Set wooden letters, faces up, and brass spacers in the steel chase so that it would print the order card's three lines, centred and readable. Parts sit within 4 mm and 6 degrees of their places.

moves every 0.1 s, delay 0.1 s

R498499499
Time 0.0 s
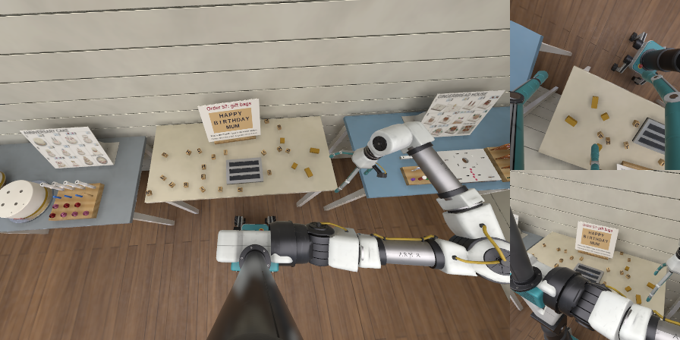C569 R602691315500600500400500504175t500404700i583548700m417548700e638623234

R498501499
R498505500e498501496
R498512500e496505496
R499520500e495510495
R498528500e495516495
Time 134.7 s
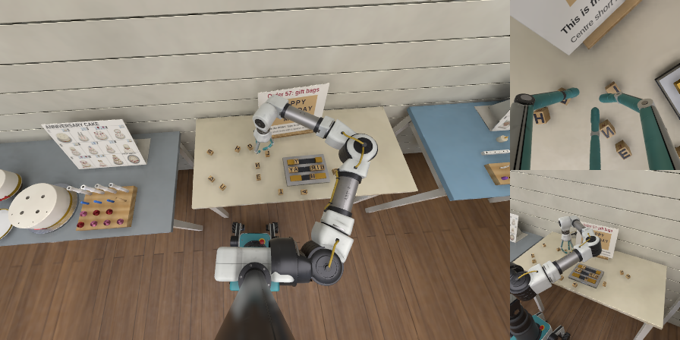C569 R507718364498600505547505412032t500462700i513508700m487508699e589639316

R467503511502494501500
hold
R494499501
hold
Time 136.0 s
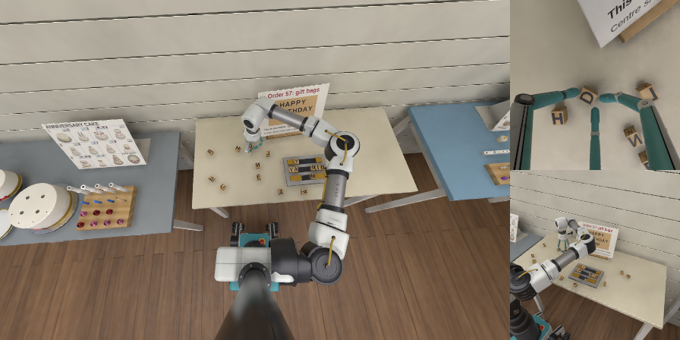C569 R498725368497600506552507415032t500462700i513508700m487508699e578644321

hold
hold
R499499499
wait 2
Rt500505500i498499501m502499501
hold
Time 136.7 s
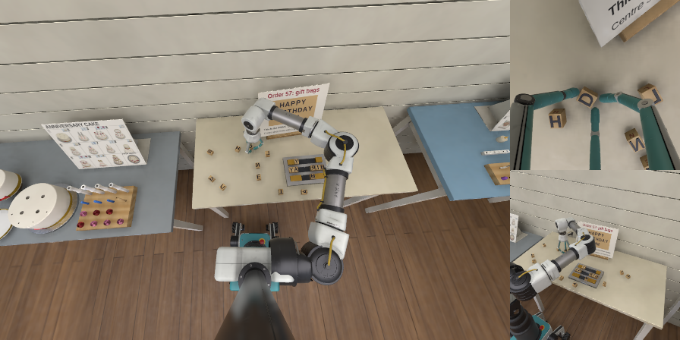C569 R498726368497600506552507415032t500462700i513508700m487508699e578644321

Rt500505500
Rt500505499i497497499m502498500
Rt500505499i496497499m502498500
Rt500506499i496496499m501497501
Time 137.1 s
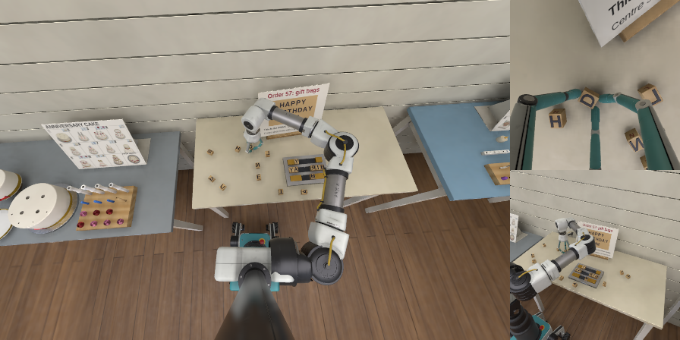C569 R498726368497600506552507415027t500467700i511507701m488508700e578644321

Ri496495498m501496500
Ri497494498m502495499
Rm504494498
hold
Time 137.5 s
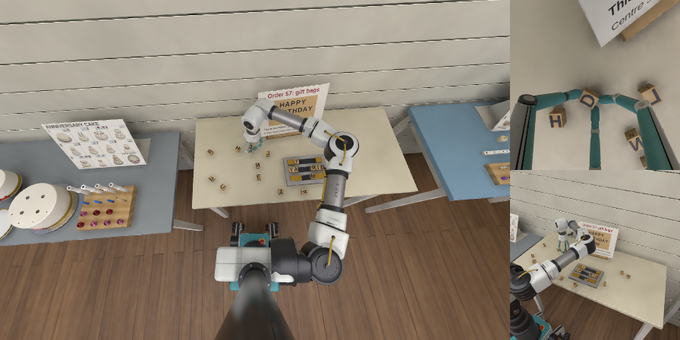C569 R498726368497600506552507415025t500467700i509506700m489507701e578644321

hold
R499484499
R500471498500499500500
R506465496500492499500
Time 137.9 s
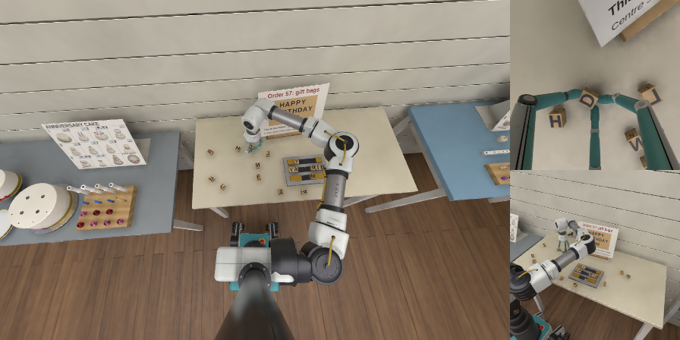C569 R498725368496600506552507415024t500467700i509506700m490506701e578643320

R514471492501482498500
R526481488501469498500
R535488483501458497500
R542492480501451496500e541498483
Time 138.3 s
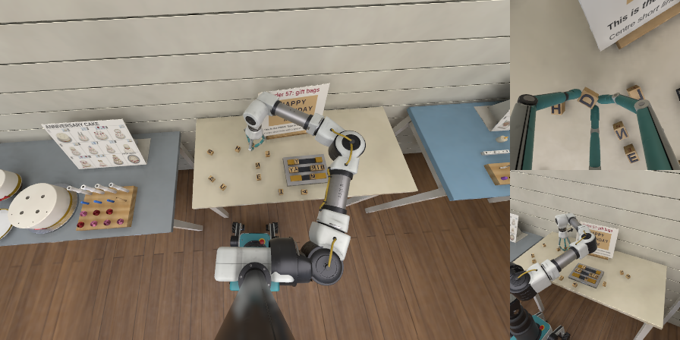C569 R502716366497600506564507424024t500467700i509506700m490506701e582640319

R544493479501448496500e543498480
R545495478501447496500
R545496478500446496500
R545497478500446495500
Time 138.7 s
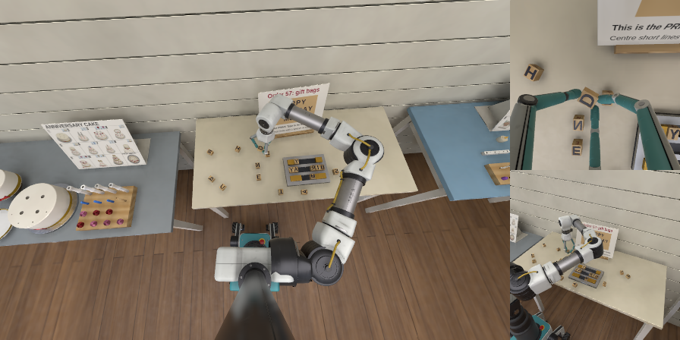C569 R517714359497600506597504475024t500467700i509506700m490506701e598639311

R544497479500446495500
R544498479501446496500
R544499479501446496500e539504470
R544500478500446496500
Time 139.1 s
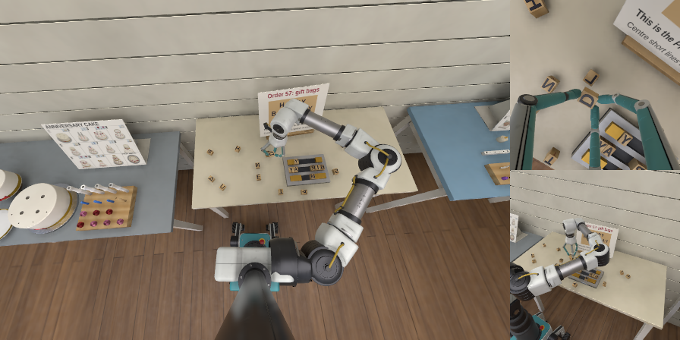C569 R531714352498600506594500534024t500467700i509506700m490506701e610641302

R545501478500446496500
R544502478500446496500
R545503479500446496500
R545503479500446495500
